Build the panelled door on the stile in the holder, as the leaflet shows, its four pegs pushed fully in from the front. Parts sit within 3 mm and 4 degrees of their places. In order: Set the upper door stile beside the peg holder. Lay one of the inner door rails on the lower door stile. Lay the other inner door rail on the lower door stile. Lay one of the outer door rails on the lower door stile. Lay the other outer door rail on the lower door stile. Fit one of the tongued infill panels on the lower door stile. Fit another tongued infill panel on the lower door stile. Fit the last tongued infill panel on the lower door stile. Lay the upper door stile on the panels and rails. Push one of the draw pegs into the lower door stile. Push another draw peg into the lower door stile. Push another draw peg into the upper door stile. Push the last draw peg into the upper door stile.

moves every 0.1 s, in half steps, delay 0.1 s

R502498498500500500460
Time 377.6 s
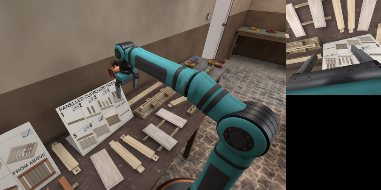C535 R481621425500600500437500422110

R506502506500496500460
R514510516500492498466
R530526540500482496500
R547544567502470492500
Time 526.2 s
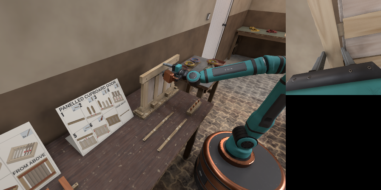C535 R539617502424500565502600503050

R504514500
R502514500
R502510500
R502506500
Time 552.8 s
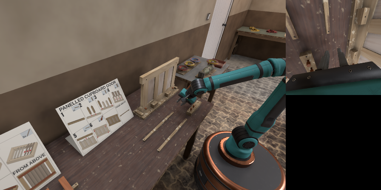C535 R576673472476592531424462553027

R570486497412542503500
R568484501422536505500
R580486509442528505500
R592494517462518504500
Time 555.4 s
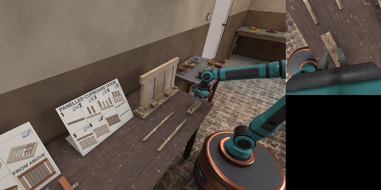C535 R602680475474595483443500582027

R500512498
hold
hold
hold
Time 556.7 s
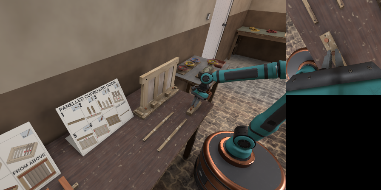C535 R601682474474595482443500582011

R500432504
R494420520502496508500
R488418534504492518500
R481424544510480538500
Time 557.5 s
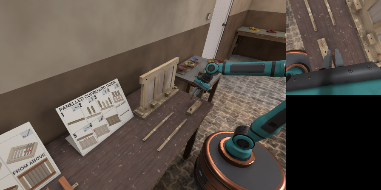C535 R597663482451585484434475571012

R477434556559470573500
R477432562569476567500
R479430564575480561500
R479428568583486555500
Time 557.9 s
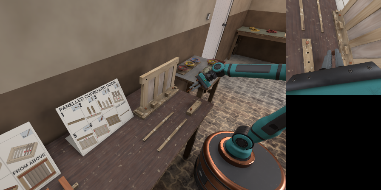C535 R593653491424565495441434546012

R481424572587492547500
R483428572590498537500
R485430570590502529500
R487436566588506519500
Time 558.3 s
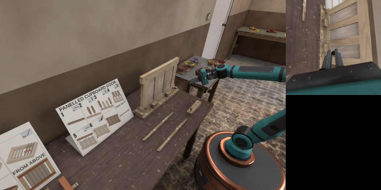C535 R590641502410540517460408502012

R487442562588508509500
R489448556584512501500
R489454552582514491500
R487452554570514487500
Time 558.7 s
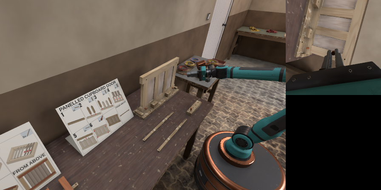C535 R588632512410525535462415464012

R481446564554512487500
R473444574536508490500
R465448580
R463458572
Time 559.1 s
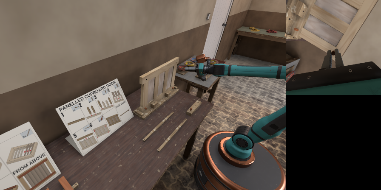C535 R584625522414521546455429447012

R467474554
R476488534
hold
hold
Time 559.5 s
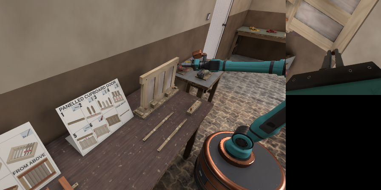C535 R580622529414521546454429446012

hold
hold
hold
R498496502498498498500
R494496504498496498500
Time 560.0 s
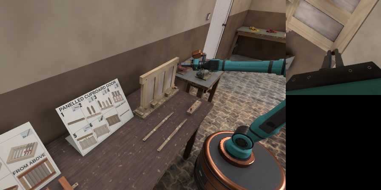C535 R579622529414520546454429446012

R492496508
R490496510
R490496510
R490498508
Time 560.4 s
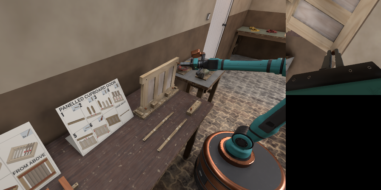C535 R578622531413522545455429446012

R488498508
R488498508
R488498510
R490498510
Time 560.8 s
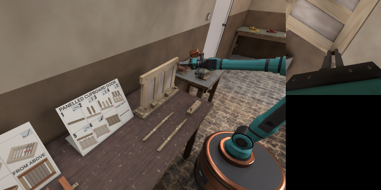C535 R576622532413522544455429446012

R490498510500500500500
R490496510
R488496510
R488496510
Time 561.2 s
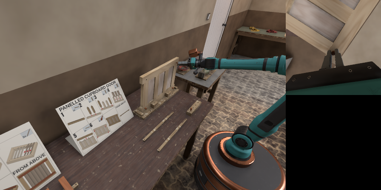C535 R574622534413522544455429446012

R488498510
R490498510
R490498510
R490498508
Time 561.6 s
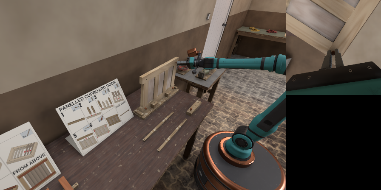C535 R572622535413522544454429446012

R490496508
R490496508
R488496510
R488498510
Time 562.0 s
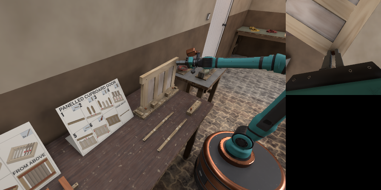C535 R570622537413522544454429446012

R488498510
R490498510
R490498510
R492498508
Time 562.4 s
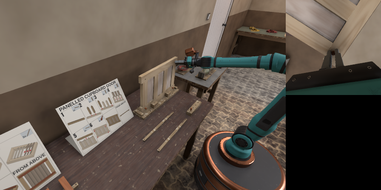C535 R568622538413522544454429446012

hold
R498498502
R502498498
R506498494
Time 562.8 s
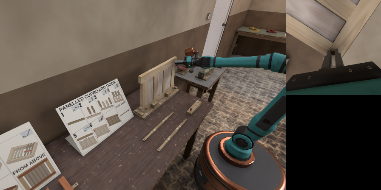C535 R568622539413522544454429446012

R510498492
R512498490
R514498488
R514498488500500500511
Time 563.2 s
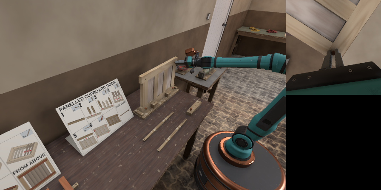C535 R569622538413522544455429446012

R512498490
hold
hold
hold
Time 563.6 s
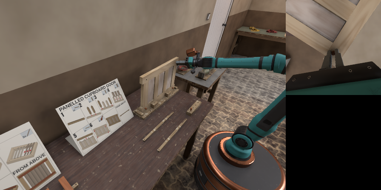C535 R571622537413522544454429446012

hold
hold
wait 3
R512496490
R524498478
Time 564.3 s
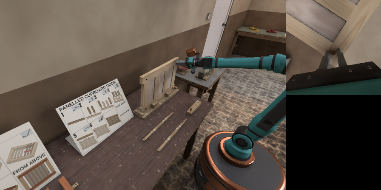C535 R571622537413522544454429446023

R539508452
R549520429500498498504
R547538405502488492500
R543550391504476484500
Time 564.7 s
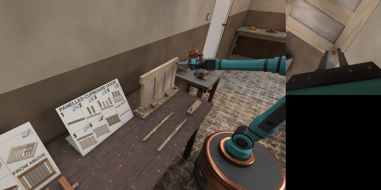C535 R576624530413522544454429446027

R533560388504462474500
R529564390502456464500
R527568392501452456500
R529574388501450444500
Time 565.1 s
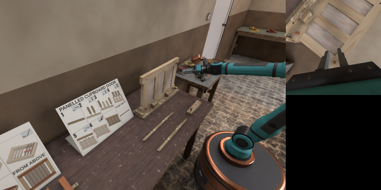C535 R581632514410532529457436436027

R533580382501450436500
R537586378501452424500
R543590381505454416500
R543586391511460410500
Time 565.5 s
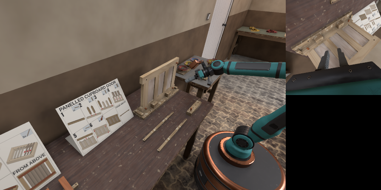C535 R585644496420560507456451425027

R545578405521466408500
R541568422531472410500
R539562434537478418500
R531564432531486440500
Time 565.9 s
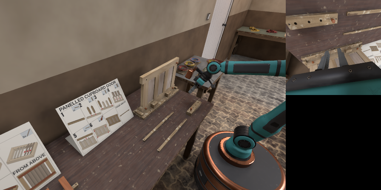C535 R591657481454589504455480413027

R525576422520492464500
R519584424
R513584434
R507570456
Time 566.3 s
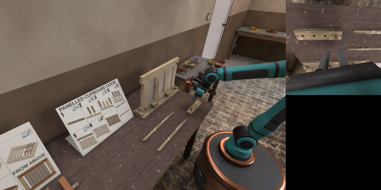C535 R595668470473595513457500410027

R500552476
R500530490
hold
hold
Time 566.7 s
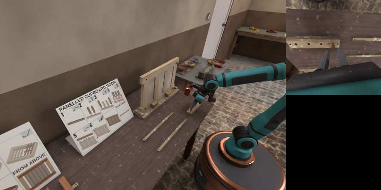C535 R595677466473596513457500410027

hold
hold
R500512498
R498524498500500498500
R496532500
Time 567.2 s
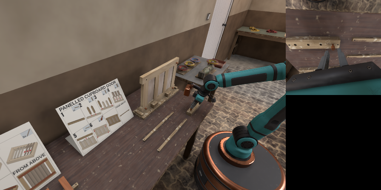C535 R595677466473596512457500410027

R496532500
R498524500
hold
hold
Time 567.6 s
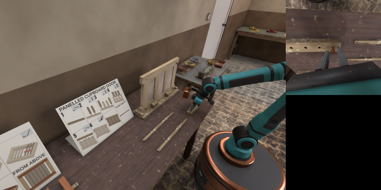C535 R594682466474596512457500410027

hold
R500498500500500502473
hold
hold
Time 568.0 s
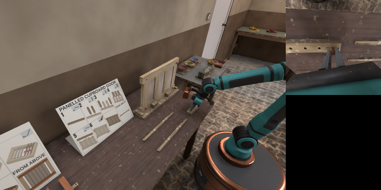C535 R594683466474596512457500410012

R502500500500500500500
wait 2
R502484498
R502470498
R500448498
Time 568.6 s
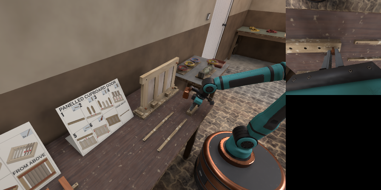C535 R594681466474596512457500410012

R494434498
R472426492502498502500
R448422487510496504500
R426424487528488514500
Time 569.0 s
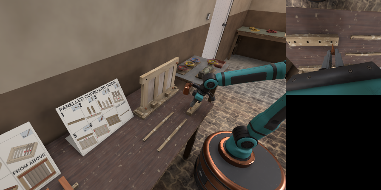C535 R591671466473595513458500409012

R412424489550480525500
R398418489568470535500
R388412485578466541500
R380406481581464545500
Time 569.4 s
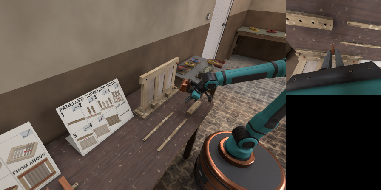C535 R577660465458584535467522408012

R374404476579464545500
R374404472577464543500
R376406471576464541500
R384408471576466541500
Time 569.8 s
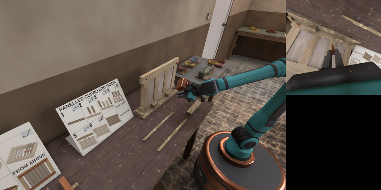C535 R561648462438558553474549416012

R392414471576466541500
R402420473576466541500
R410428473574466539500
R418432475574466539500
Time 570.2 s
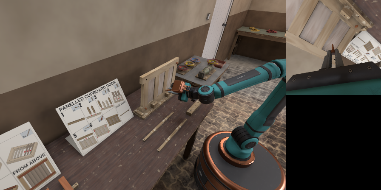C535 R544635458421522557475573436012

R416436475564470535500
R408438477552474529500
R402444485534484518500
R402452495520490510500
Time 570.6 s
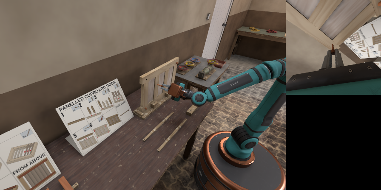C535 R529625455411489545469586459012

R420468507
R442482513
R468494514
hold
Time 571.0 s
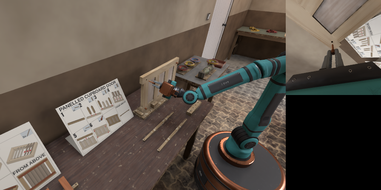C535 R518621455411486543468587462012

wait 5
R504496500
hold
hold
R504496502
R500496506
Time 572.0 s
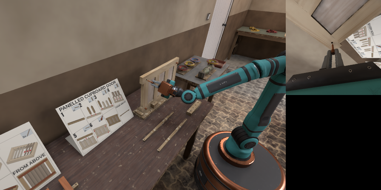C535 R517621456411486543468587462012

R498496510
R494496512
R492496512
R490496512
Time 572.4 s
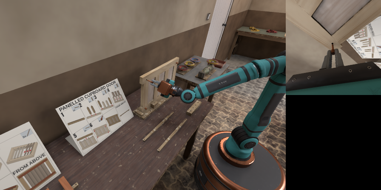C535 R516621458411486543468587462012

R490496510
R490496510
R492496510
R492496512
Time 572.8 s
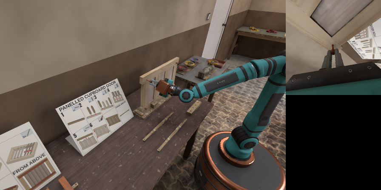C535 R514621459411486543468587462012

R492496512
R490496512
R490498512
R490498512500502502500
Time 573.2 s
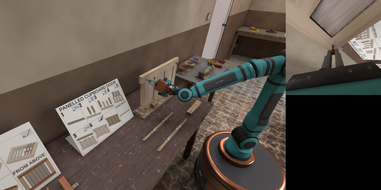C535 R512621461411486543468587462012

R490498512
R490498510
R490496510
R490496510
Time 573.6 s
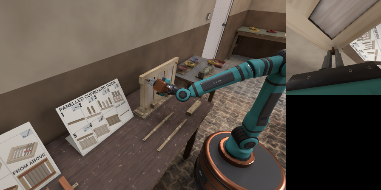C535 R511621463411485543467587462012

R490496510
R490496512
R492496512
R492496512
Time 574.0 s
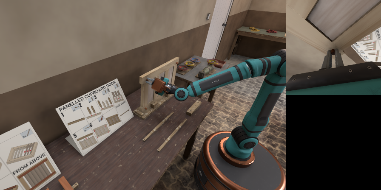C535 R509621464411485543467586462012

R492498512
R490498512
R490496512
R490496510500500500500
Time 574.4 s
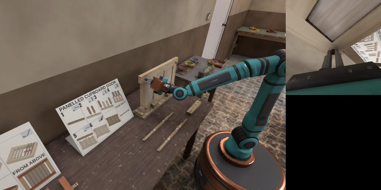C535 R507621466411485543467587462012

hold
R498496504
R502496500
R506496496
R510496494
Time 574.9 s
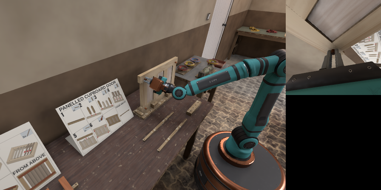C535 R506621466411486543468587462012

R514496492
R514496490
R516496488
R514496490500500500512
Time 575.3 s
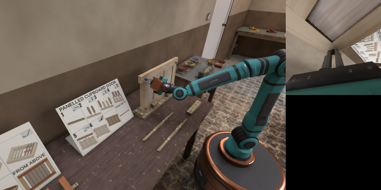C535 R507621465411485543467587462012

hold
hold
hold
hold
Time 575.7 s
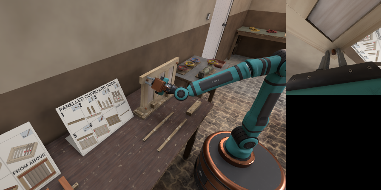C535 R509621464411486543468587462023

hold
R514498490
R528496478500500500540
R555490457500500500540
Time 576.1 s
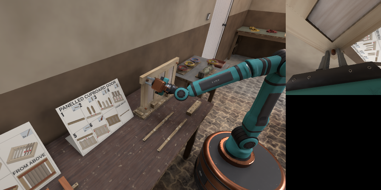C535 R509621464411486543468587462024

R579482437500500500538
R595468421
R603458417
R597450421
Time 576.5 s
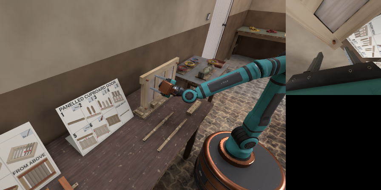C535 R522618453411485543468587462070

R587454431
R567462447
R548474463
R528484478
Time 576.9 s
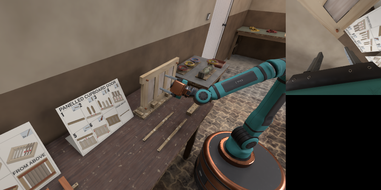C535 R532612444411486543468587462070

hold
hold
R504496498
hold
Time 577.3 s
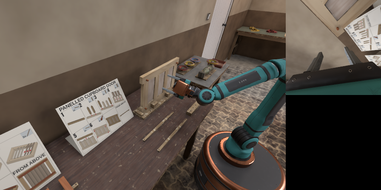C535 R535611442411486543468587462070

hold
hold
hold
hold
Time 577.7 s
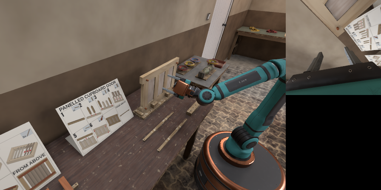C535 R535611442411486543468587462070

hold
hold
hold
hold
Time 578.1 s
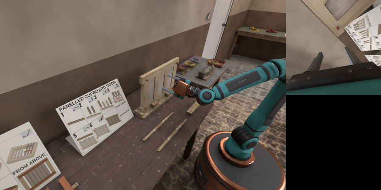C535 R535611442411486543468587462070

done
